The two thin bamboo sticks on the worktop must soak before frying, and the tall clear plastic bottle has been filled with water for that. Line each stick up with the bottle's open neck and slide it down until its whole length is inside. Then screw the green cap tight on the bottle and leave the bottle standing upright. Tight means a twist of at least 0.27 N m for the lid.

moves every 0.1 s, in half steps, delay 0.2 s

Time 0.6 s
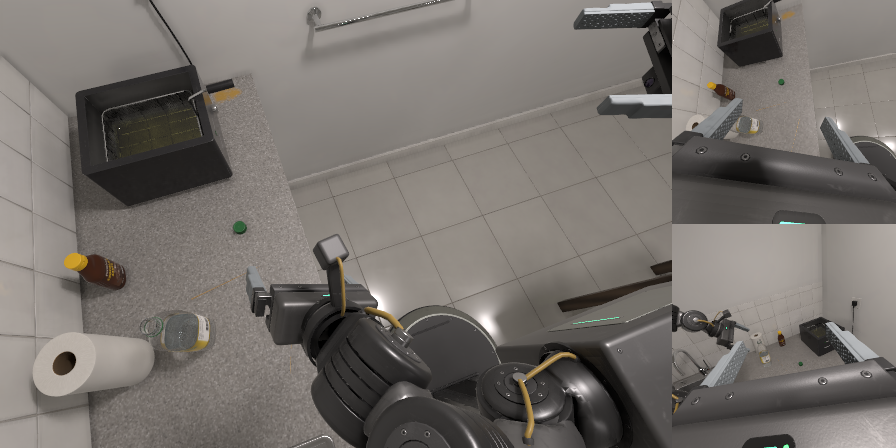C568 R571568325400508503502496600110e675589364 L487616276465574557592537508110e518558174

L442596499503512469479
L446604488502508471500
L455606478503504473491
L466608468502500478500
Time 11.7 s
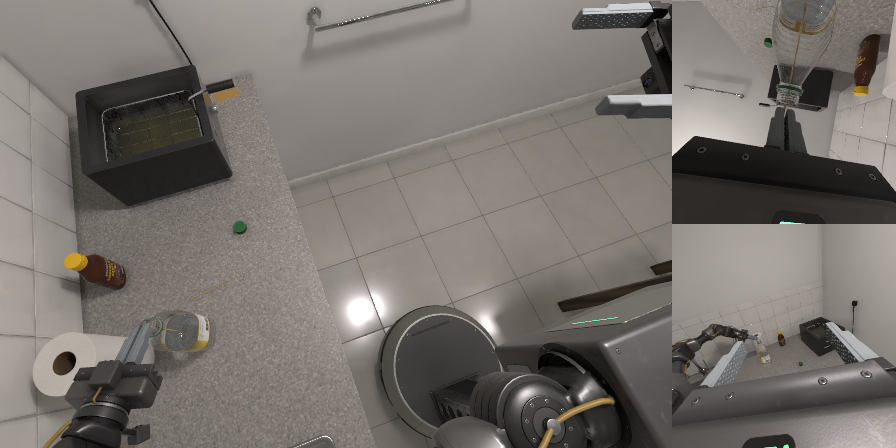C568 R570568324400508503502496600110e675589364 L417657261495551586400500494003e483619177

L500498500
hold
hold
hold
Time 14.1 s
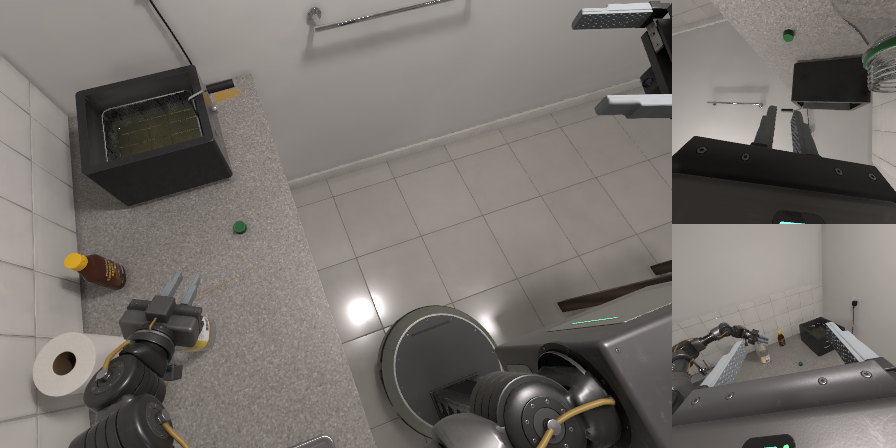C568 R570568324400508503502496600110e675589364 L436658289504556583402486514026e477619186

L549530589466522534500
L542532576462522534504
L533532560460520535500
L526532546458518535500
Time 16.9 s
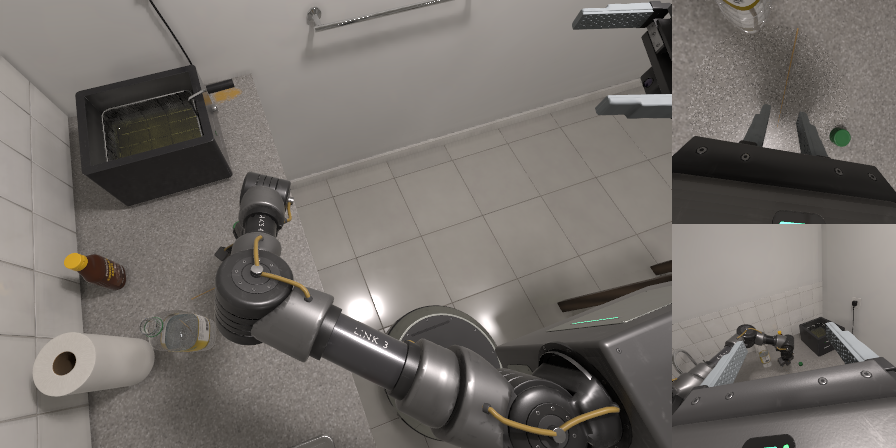C568 R570568324400508503502496600110e675589364 L444712304461590479453500588037e474618269

L500566500
L500554500
L501536497
L502518499
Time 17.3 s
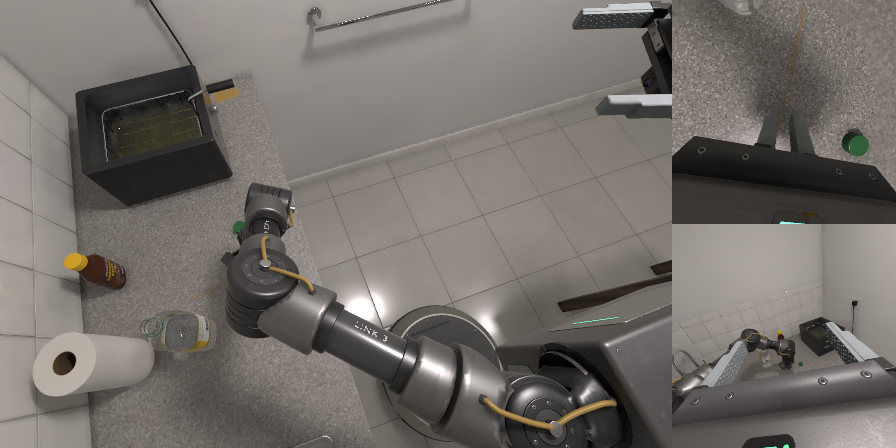C568 R570568324400508503502496600110e675589364 L444724304462590479453501588017e475625272

L502506499
hold
hold
L501502502500500500483
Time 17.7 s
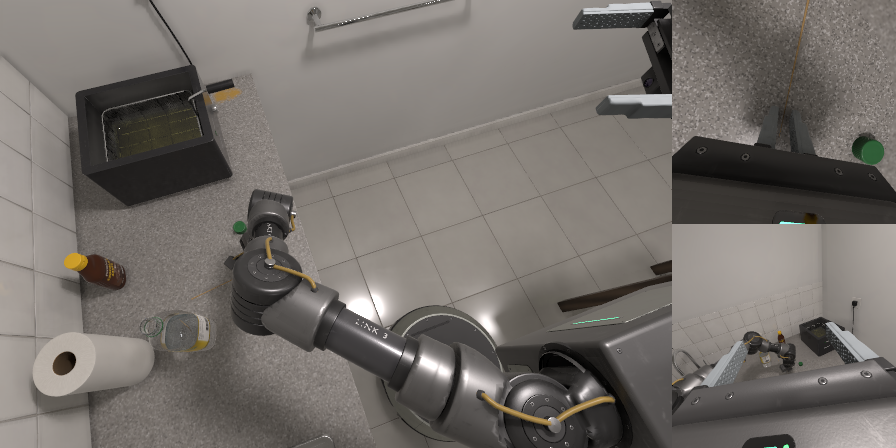C568 R570568324400508503502496600110e675589364 L444728304461590479453500588017e476627272

hold
hold
hold
hold
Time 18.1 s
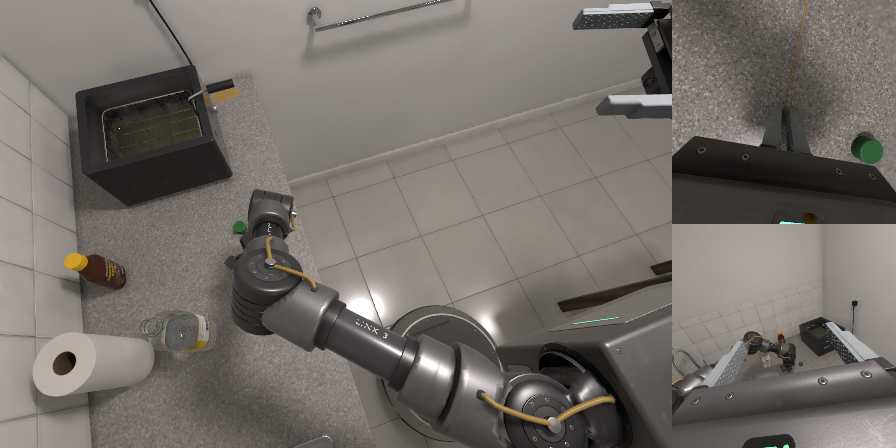C568 R570568324400508503502496600110e675589364 L444728304461590479453500588003e476627272

hold
L499492498
L499476498
L500450500502500499500
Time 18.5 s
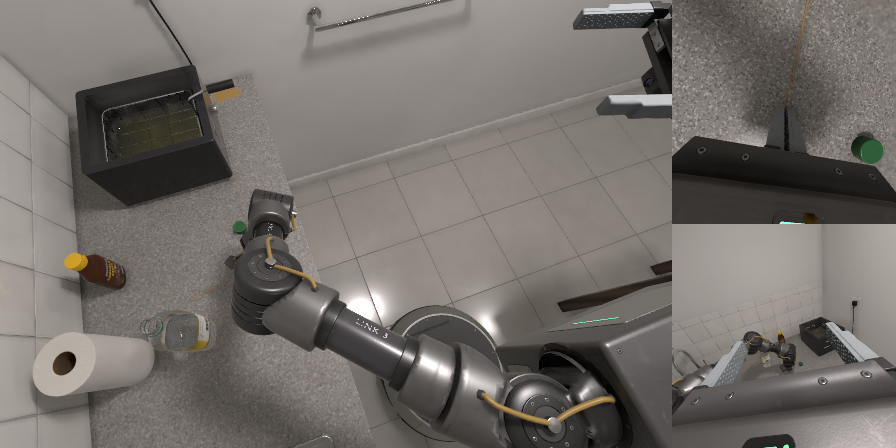C568 R570568324400508503502496600110e675589364 L444728304461590479453500588003e476627272

Re500500500 L501430504508500499500e485452471
L499430509521498499500
L499444515533496498500
L496458519544494496500
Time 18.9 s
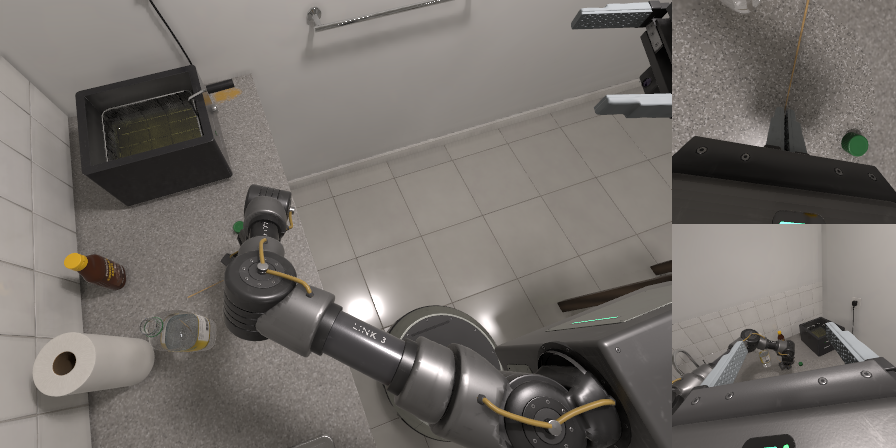C568 R570568325400508503502496600110e675589364 L444718304461591483453497588003e473619266

L494462524552494495500
L493462526556494496500
L494460528558496495500
L495456527556496496500
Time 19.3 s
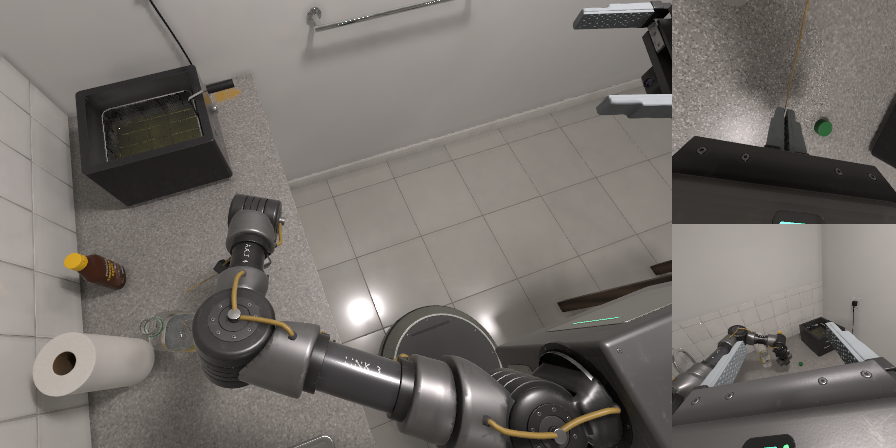C568 R570568324400508503502496600110e675589364 L443710308463593508450473582003e467617246

L495452526556494496500
L493444522558492495500
L492434518558492495500
L488420513558490495500
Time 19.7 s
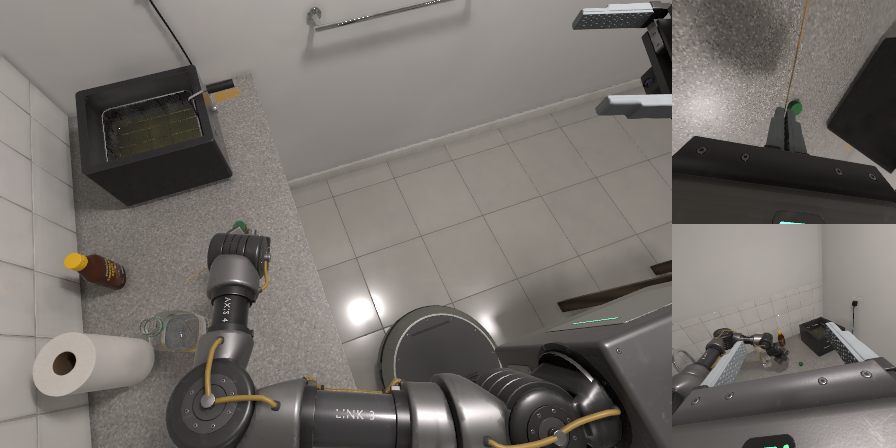C568 R570568324400508503502496600110e675589364 L442701313465585540446447565003e466619226

L488410509557490493500
L486400503555488492500
L485390499554488490500
L483384494551488489500e525514424
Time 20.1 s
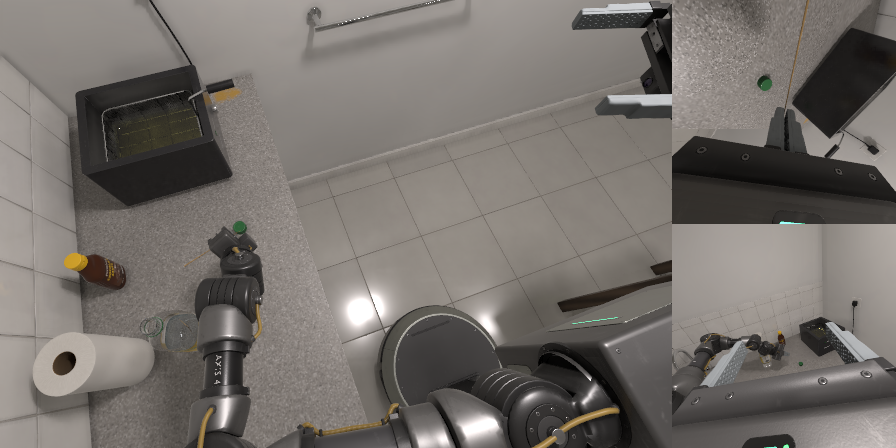C568 R570568324400508503502496600110e675589364 L440686316464566566440430538003e469622208

L482382487549486488500e525518431
L482382481544486487500e524520440
L480380475540486487500e523514447
L480382469536486487500e522516455
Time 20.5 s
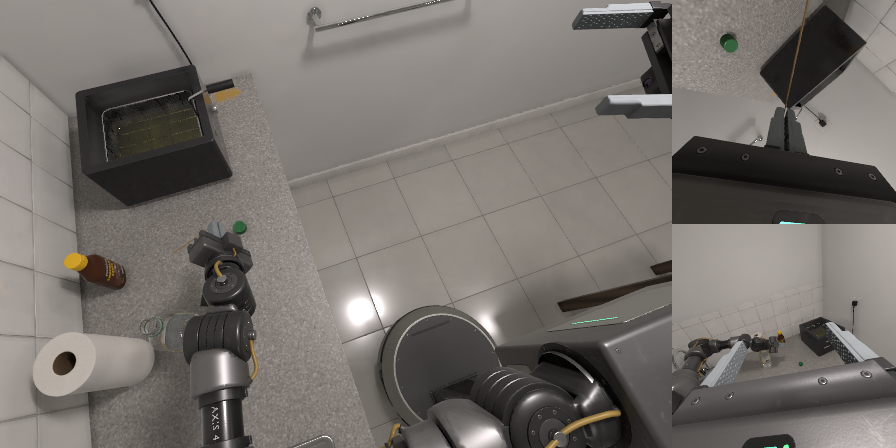C568 R570568324400508503502496600110e675589364 L436664314461544581433426508003e474624194

L478380465531486486500e519516461
L477382457529486485500e519516465
L475388450525486482500e517512470
L473396440523484476500e514510475
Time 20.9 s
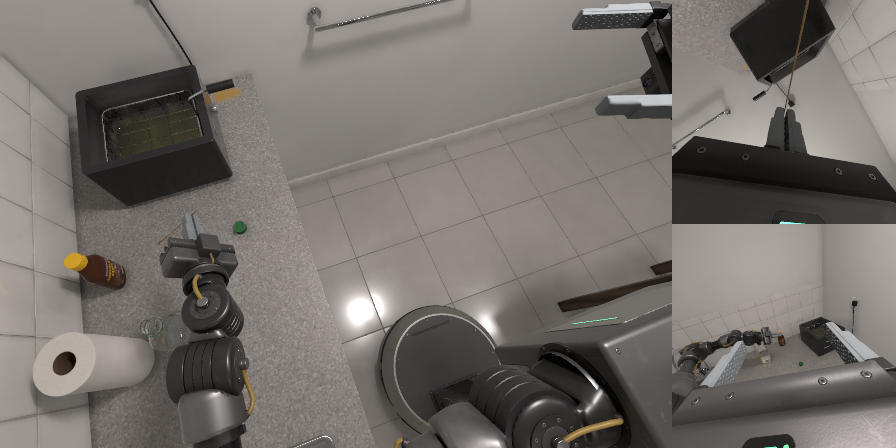C568 R570568324400508503502496600110e675589364 L432641308456529585427434485003e478627187

L473404433520484473500e511504483
L471412423517482470500e509506484
L471426419513482467500
L470448411509482462500
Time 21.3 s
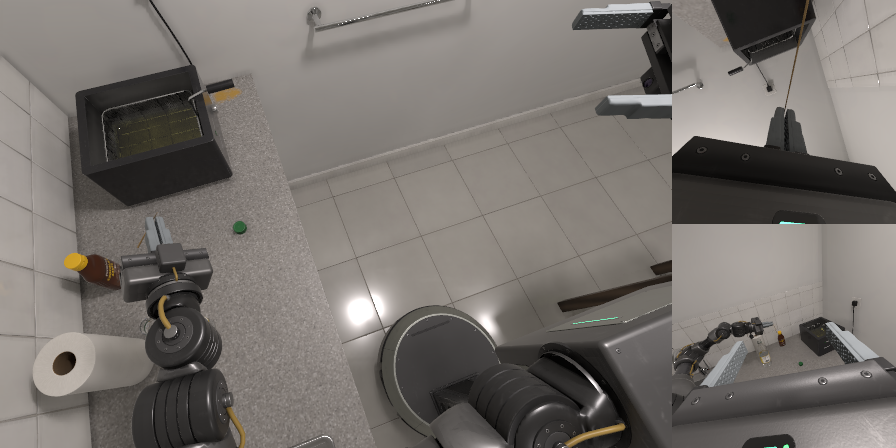C568 R570568324400508503502496600110e675589364 L427621296452523584420449468003e480629182

L471464406507482457500
L472486404504482454500
L473498407502482454500
L478506419501484459500
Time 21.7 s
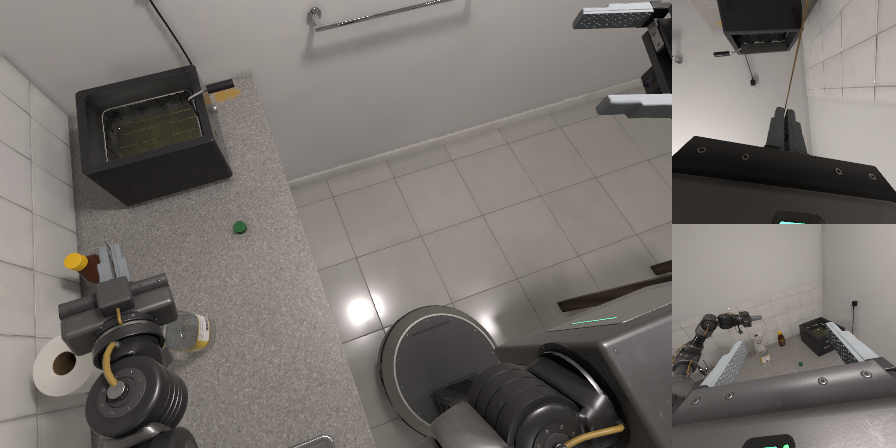C568 R570568324400508503502496600110e675590364 L422612279449530580414473456003e481628180

L484506435500488466500e502480495
L490506457500492477500e503480492
L493504475499494485500e505482492
L497504486
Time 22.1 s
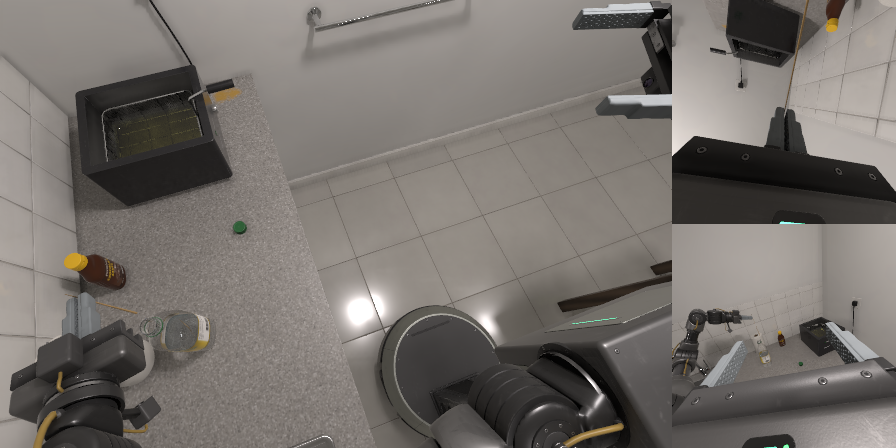C568 R570568324400508503502496600110e675589364 L418612264451542576415496447003e482625179

hold
hold
hold
L500508500
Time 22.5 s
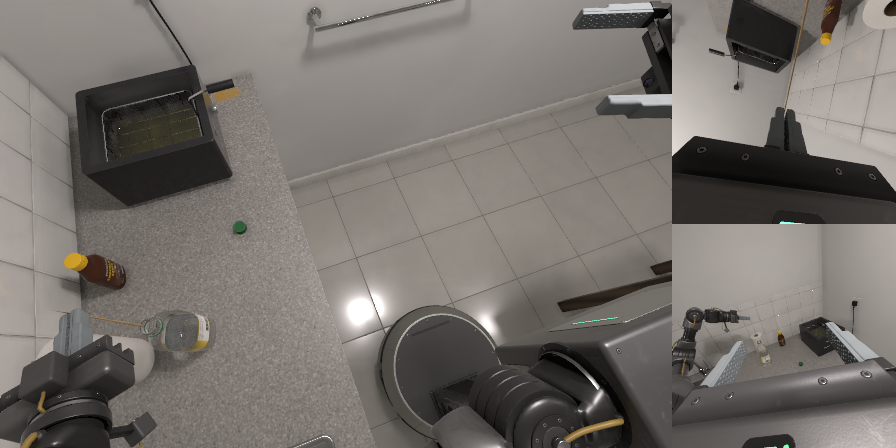C568 R570568324400508503502496600110e675589364 L418613261451544575416500446003e482624178

L500518500e510502486
L500534500e516500475
L500548500
L500566500502500499500
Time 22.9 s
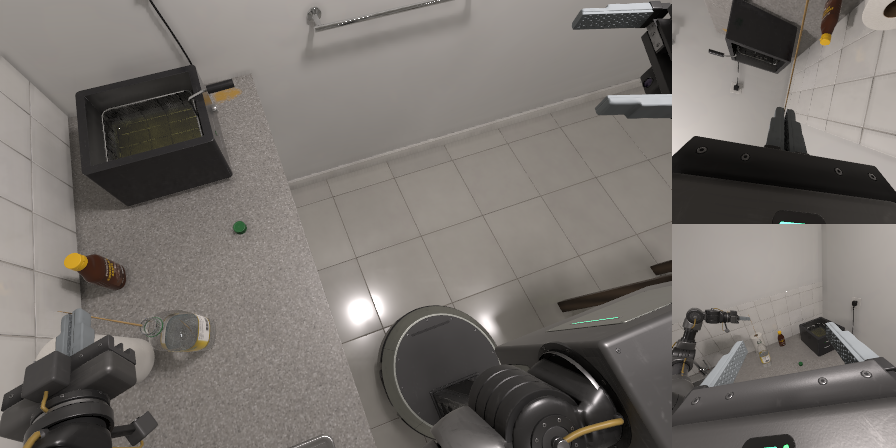C568 R570568324400508503502496600110e675589364 L417615261451544575416499446003e484624176

L500582500
L500594500
L502602499
L502602499e528544477
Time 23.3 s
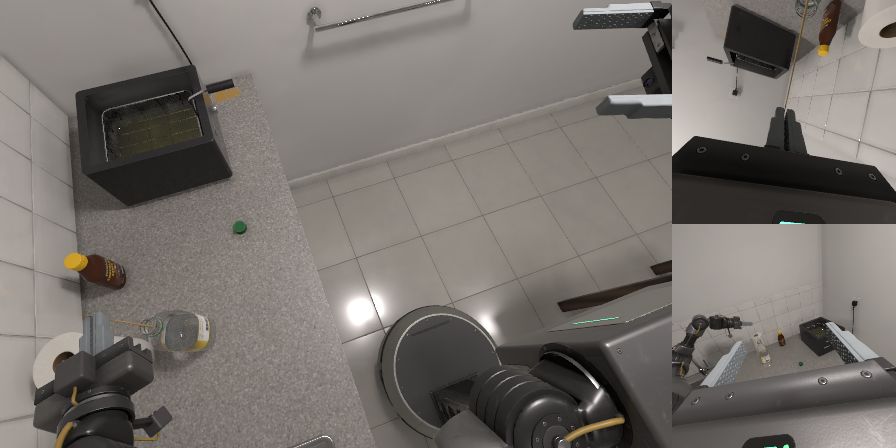C568 R570568324400508503502496600110e675589364 L417628261451544575416500445003e489629170

L501598497e520542486
L502584499
L502570499
L502550499
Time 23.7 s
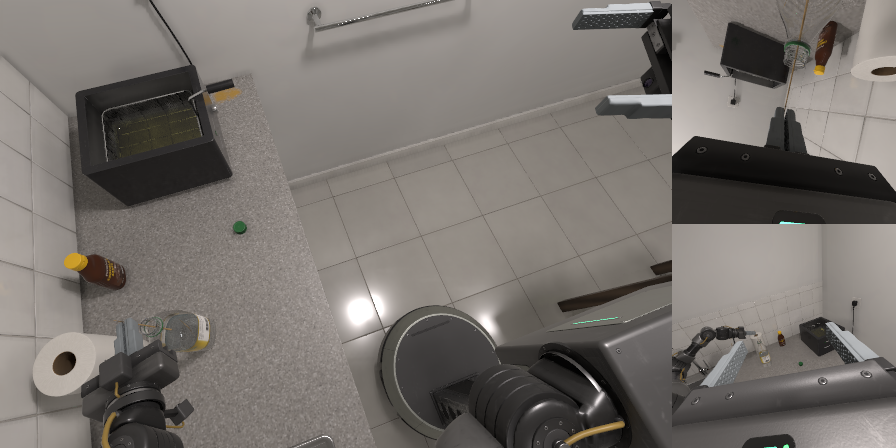C568 R570568324400508503502496600110e675589364 L417648261451544575416500446003e493636167

L502532499
L501516497
L500504500500500500515
hold
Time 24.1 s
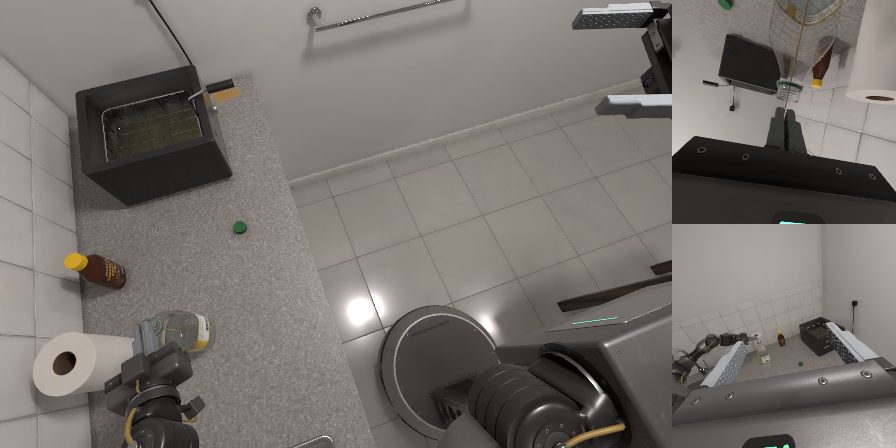C568 R570568324400508503502496600110e675589364 L417657261451544575416500446003e495639166

hold
hold
hold
hold
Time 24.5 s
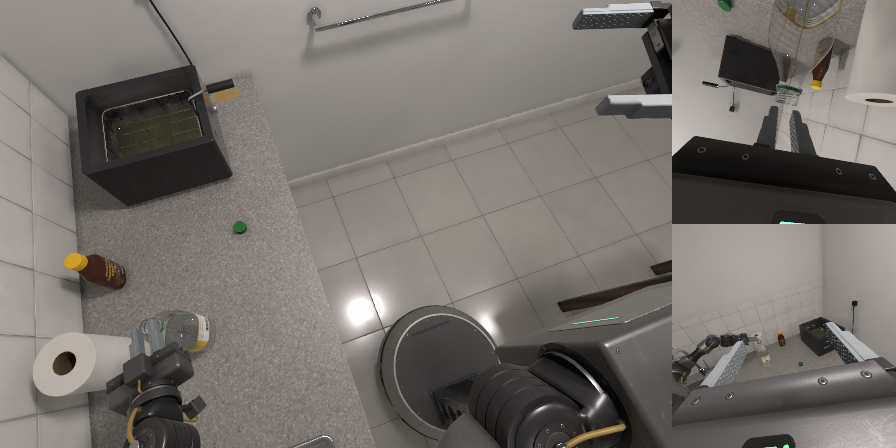C568 R570568324400508503502496600110e675589364 L417657261451544575416500446018e495639166

hold
hold
hold
hold
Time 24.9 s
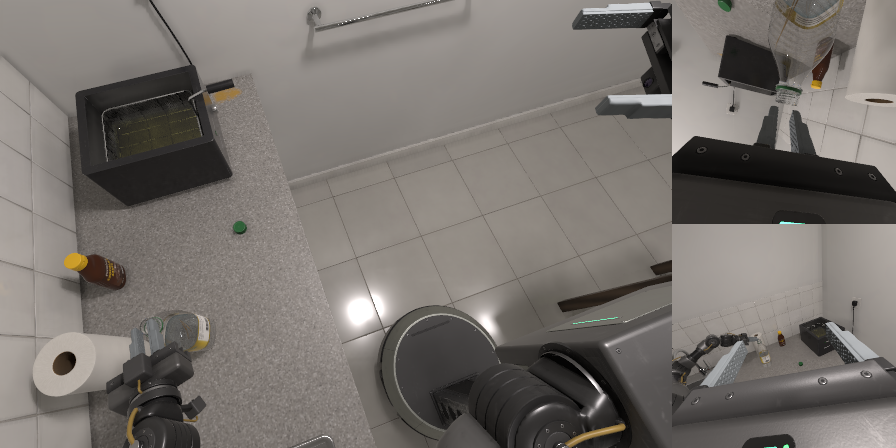C568 R570568324400508503502496600110e675589364 L417657261451544575416500446018e495639166

hold
hold
hold
hold
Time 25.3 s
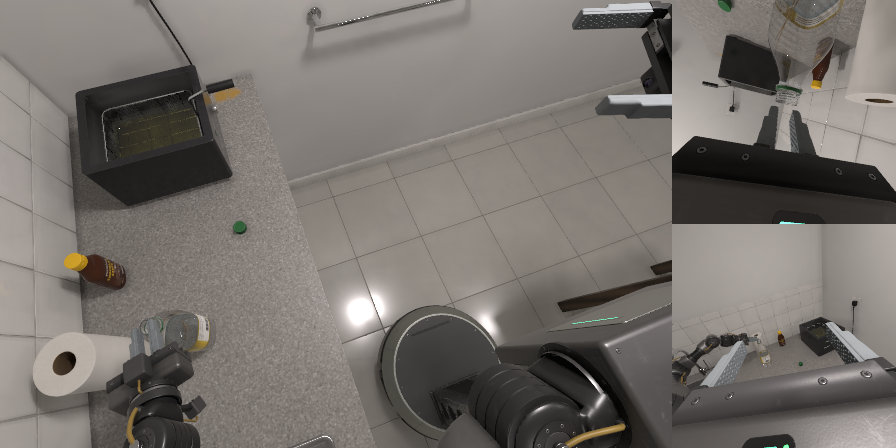C568 R570568324400508503502496600110e675589364 L417657261451544575416500446018e495639166

hold
L504492494
L510482486
L517466478496502501500
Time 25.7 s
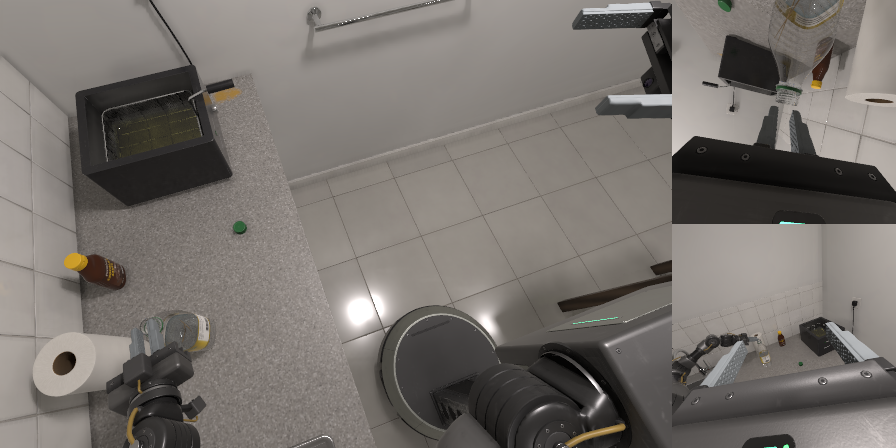C568 R570568324400508503502496600110e675589364 L417657261451544575416500446018e495639166

L525458480491506505504
L523470500483514513500
L519492527477522519507
L512508549471528524500e465472531
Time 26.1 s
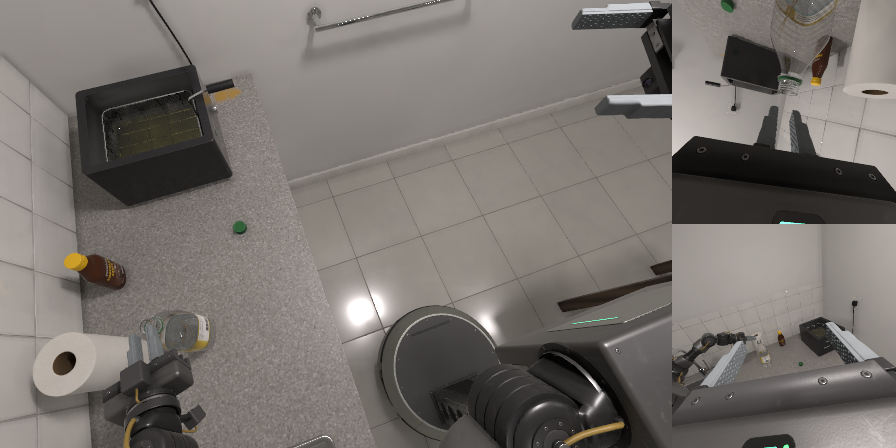C568 R570568324400508503502496600110e675589364 L421651258452546575415496448018e496635164

L509516558468532527503e459474539
L510520560464532529500
L511522558464532529503
L513522557464532529500
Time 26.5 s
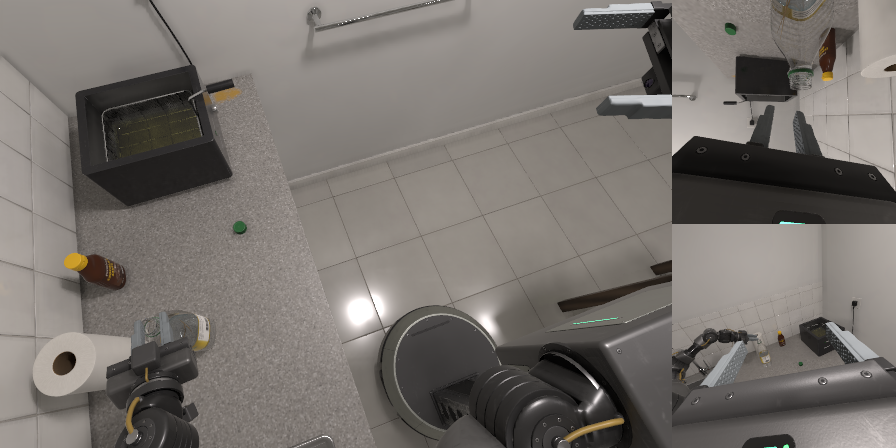C568 R570568324400508503502496600110e675589364 L423652267458553574409474467028e489630170

L513524557464532529503
L511526558464532529500
L511530558464532529504
L509532558464532529500
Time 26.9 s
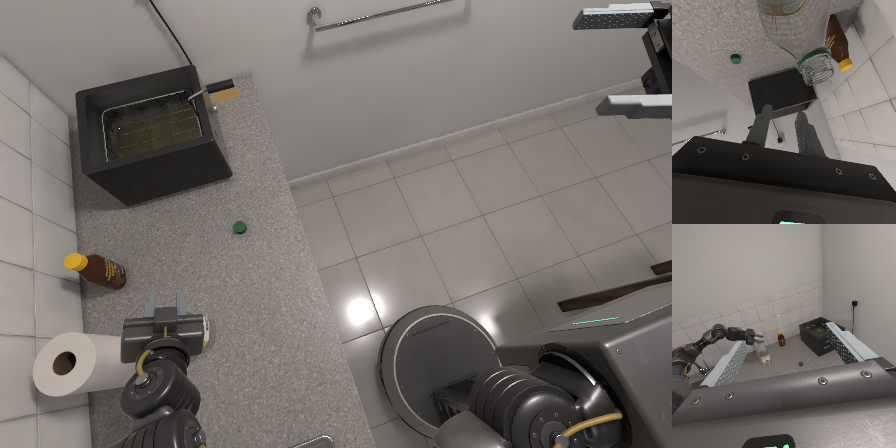C568 R570568324400508503502496600110e675589364 L425657278462563568412452496034e481624180

L511534556464532529503
L511536556464532529500
L511538556464532529503
L511540556464532529500
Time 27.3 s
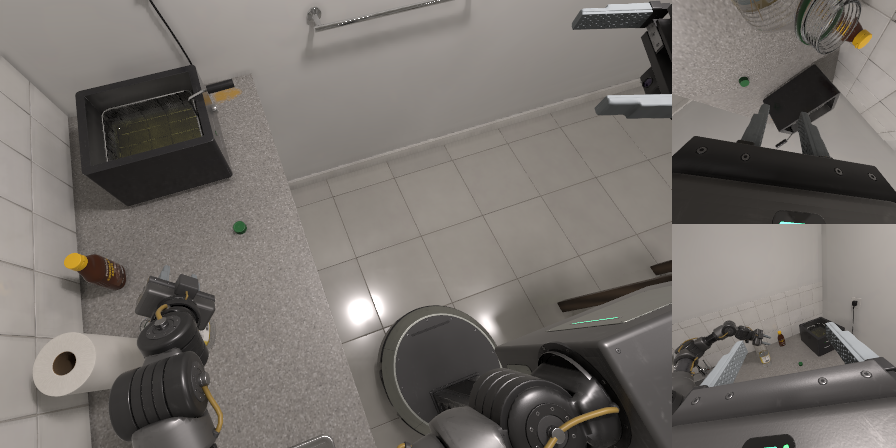C568 R570568324400508503502496600110e675589364 L427663289463571560425439527041e474620192

L509542557464532529503
L508544555464532529500
L509546557464532529504
L508550555465532531500
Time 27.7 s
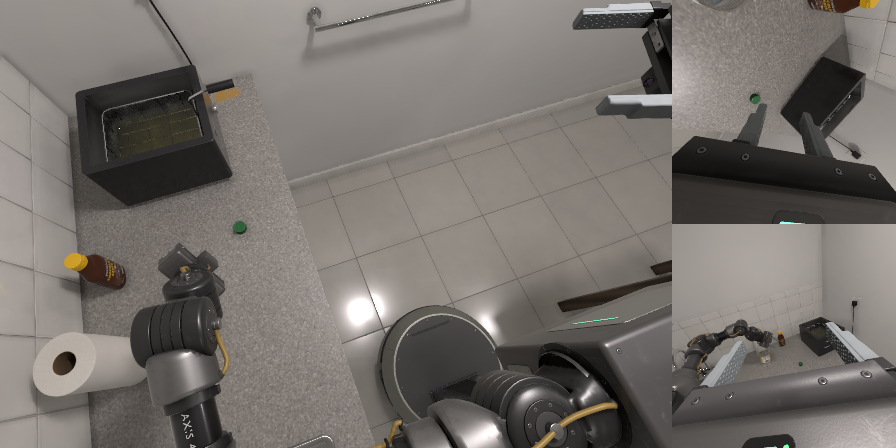C568 R570568324400508503502496600110e675589364 L429671299461577550446437556047e469619207

L509552557465532531503
L508552555464532529500
L509554557464532529503e495504594
L507558557464532529500
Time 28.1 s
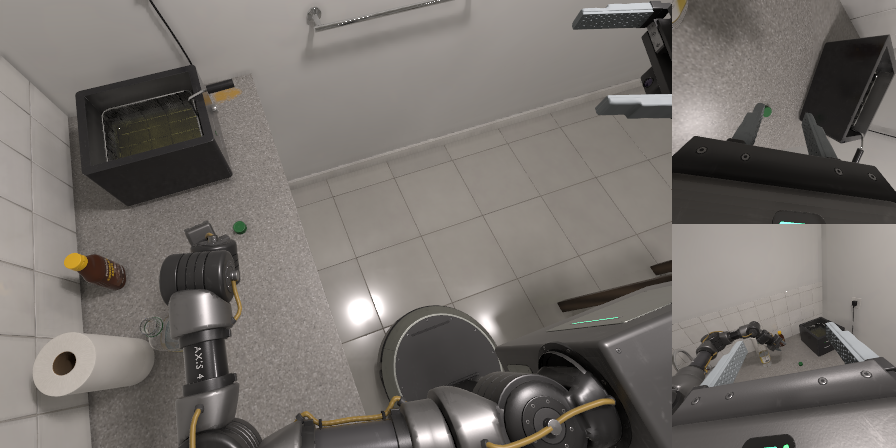C568 R570568324400508503502496600110e675589364 L430681310456580540473445579054e466620224

L507558557465532531503
L509562557464532529500
L508564555464532529503
L506562555466532528500
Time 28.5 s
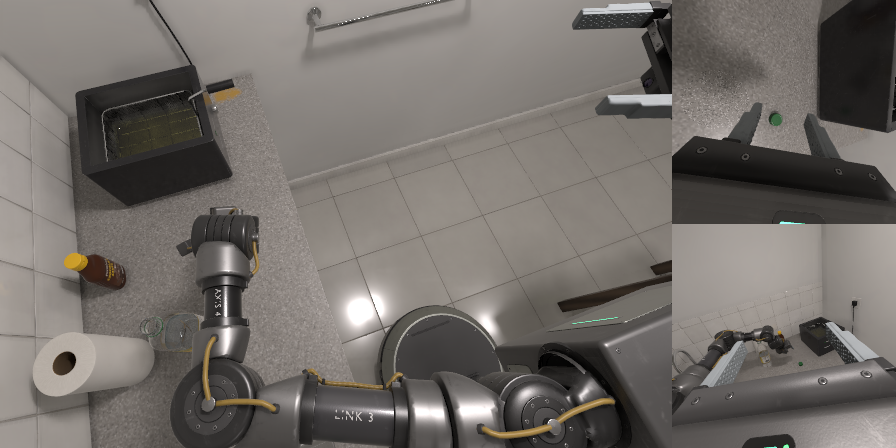C568 R570568324400508503502496600110e675589364 L431692321448580531500464593060e467622242

L507560551468530527500
L506550545472526523500
L505542535477520519500
L503528525486514514500
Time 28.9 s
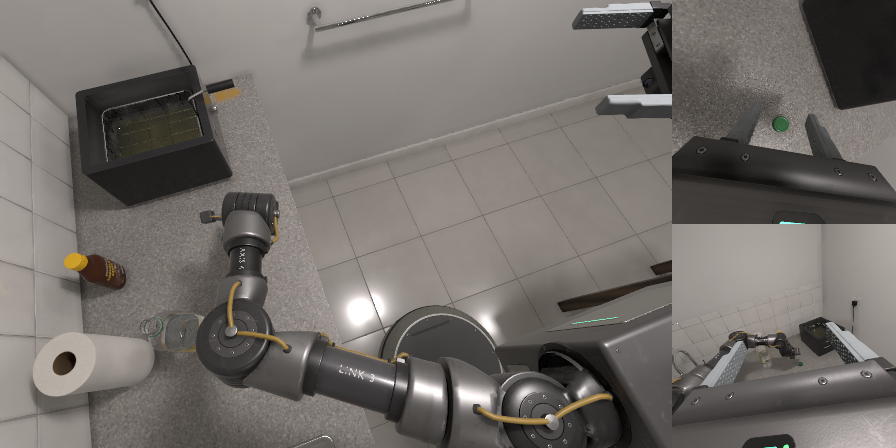C568 R570568324400508503502496600110e675589364 L432704331440576524524488596063e470627258

L503518514492508507503
L503508507497504503500
hold
hold
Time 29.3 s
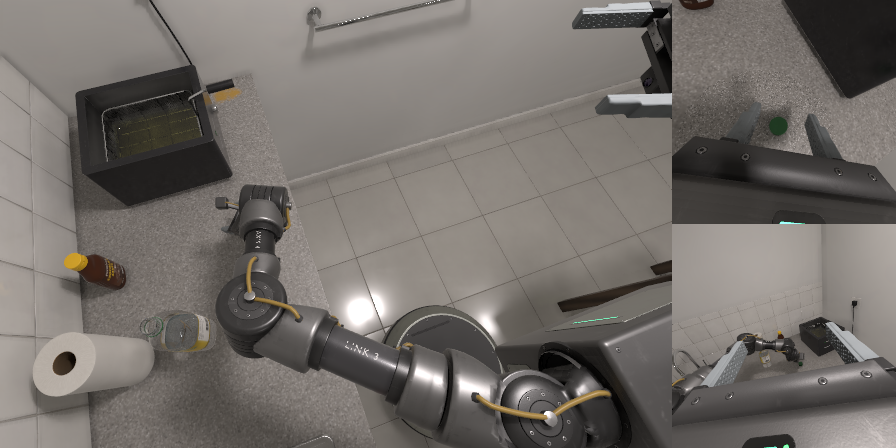C568 R570568324400508503502496600110e675589364 L433709336436573523533500594066e472630264

L500498500
hold
hold
hold
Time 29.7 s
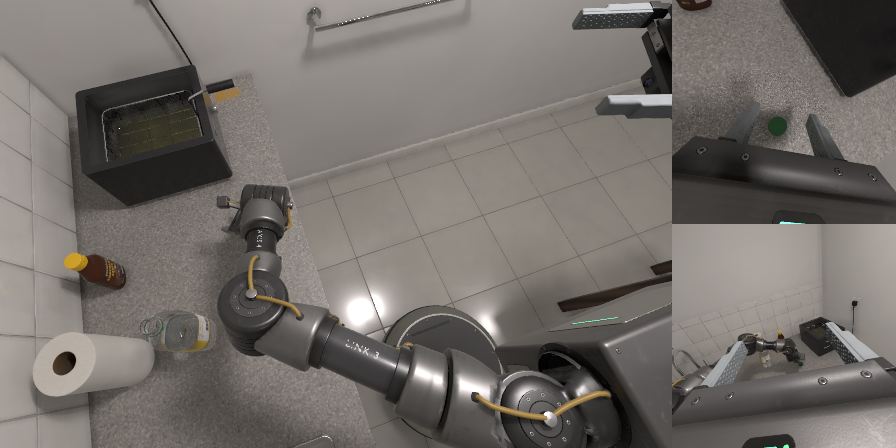C568 R570568324400508503502496600110e675589364 L433709336436573523533500594066e472630264

L500508500
L500520500500500500494
L502540499
L502556499500500500486
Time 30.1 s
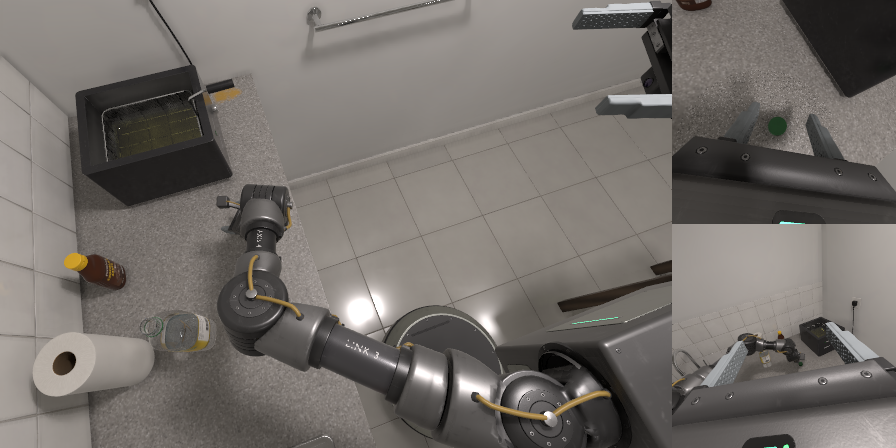C568 R570568324400508503502496600110e675589364 L433710336436573523533500594066e473630264

L502566499
L500564500e513532518
L500550500e509520514
L502534499
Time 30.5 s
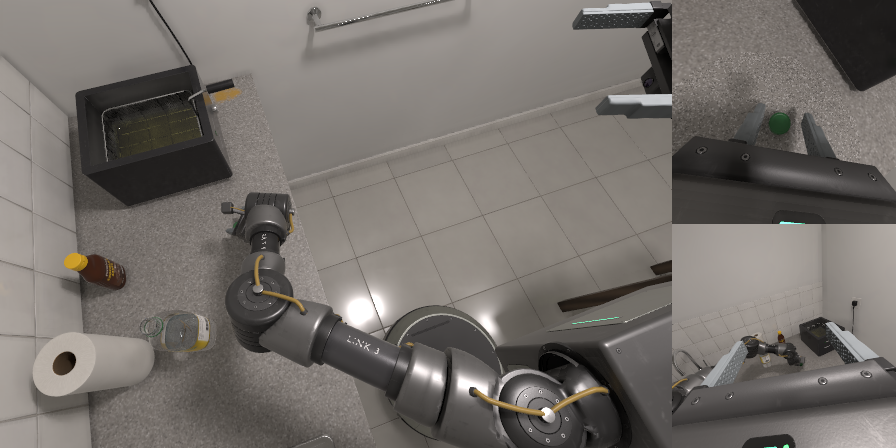C568 R570568324400508503502496600110e675589364 L433720336436573522533500594052e475636267

hold
L502506499
hold
L499500498500500500460
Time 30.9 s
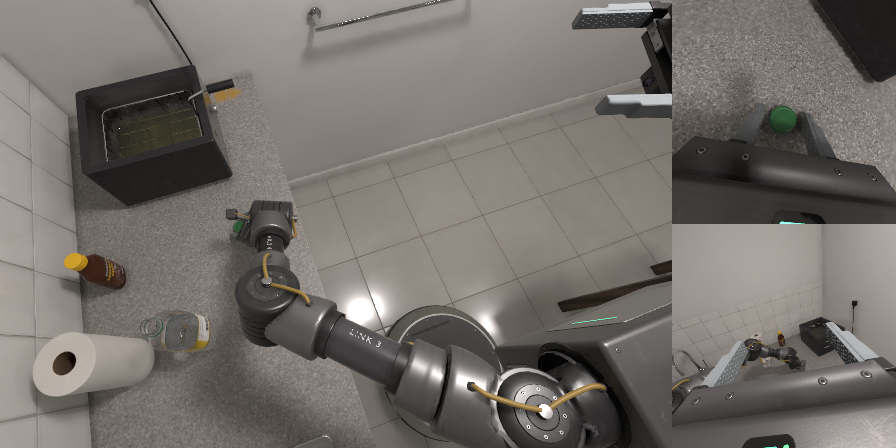C568 R570568324400508503502496600110e675589364 L433727336436573523533500594052e476638268

L500500500500500500460
L500498500500500500460
L500498500500500500460
L500498500500500500464
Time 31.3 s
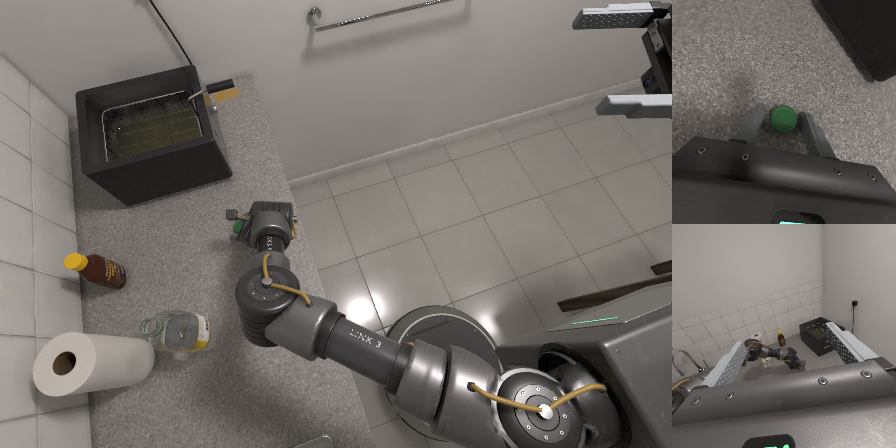C568 R570568324400508503502496600110e675589364 L433727336436573523533500594042e476638268

hold
hold
hold
hold
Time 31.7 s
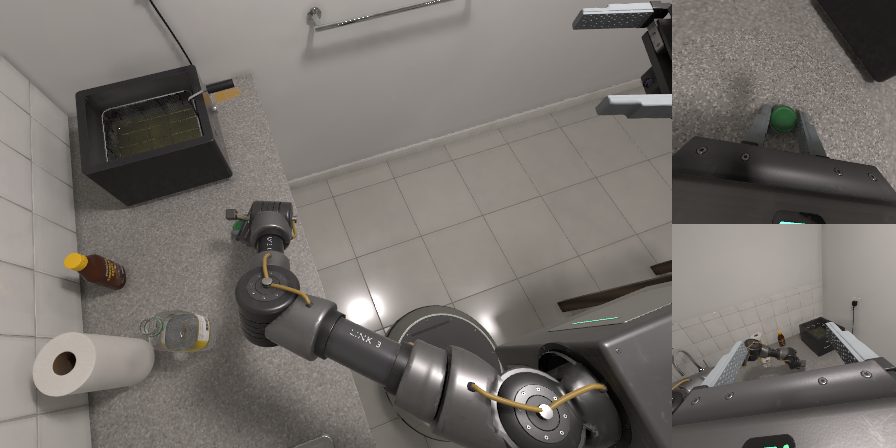C568 R570568324400508503502496600110e675589364 L433726336436573523533500594035e475638268

hold
L502490499
L502474499
L501450497
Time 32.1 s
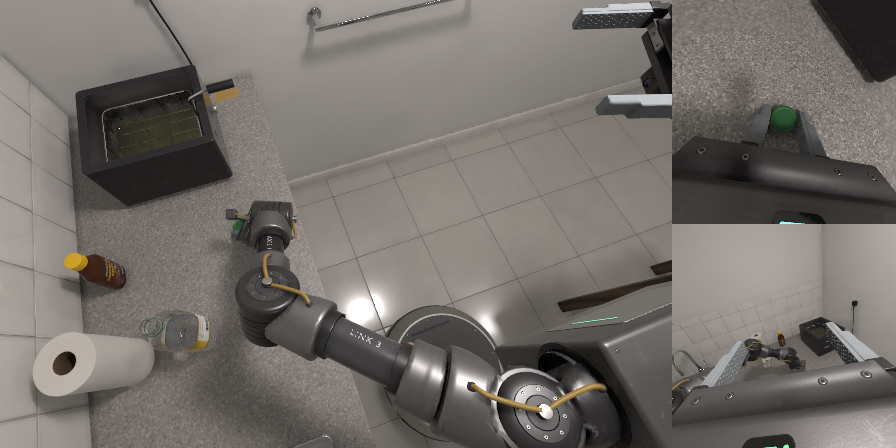C568 R570568324400508503502496600110e675589364 L433726336436573523533500594035e475638268

L503428490500502500500
L506412470500506500500
L511408449500510500500
L516410430500512500500
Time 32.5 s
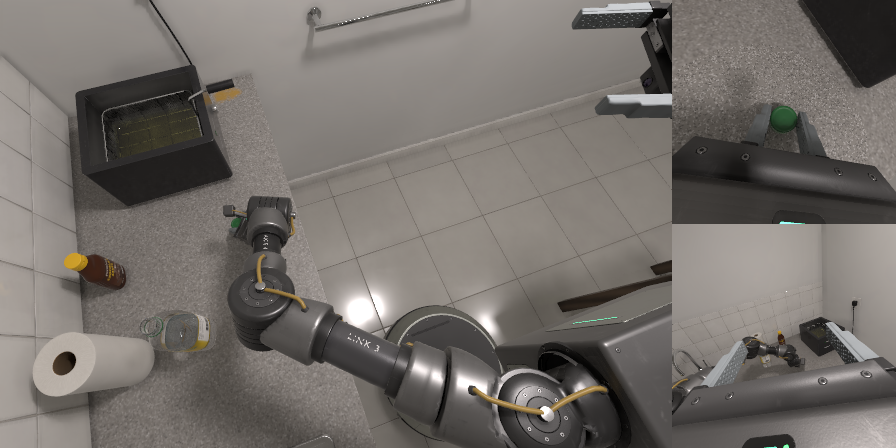C568 R570568325400508503502496600110e675589364 L433716335436573523534500594035e472631262

L520414422500514500500
L518416418500514500500
L515418415497516499500
L512416414497516499500
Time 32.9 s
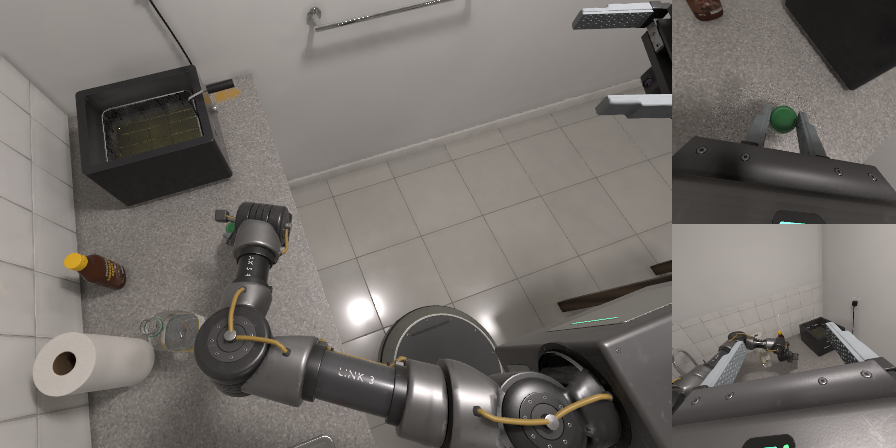C568 R570568324400508503502496600110e675590364 L436699322438573529542500591035e467623243

L512418412500518500500
L507420412500518500500
L502422409500518500500
L498424409500518500500
